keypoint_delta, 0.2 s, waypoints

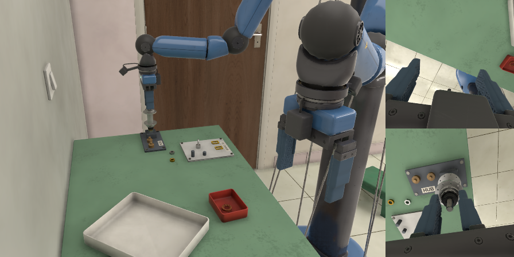R -166 486 1286, 0 100 0, -23 0 97, 30. L 180 304 484, 0 100 0, -48 0 88, 94. Base. Camera 631, 0 42 91, 100 0 0

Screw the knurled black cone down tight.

R500500500500499500500499500 L499500500 B499500500
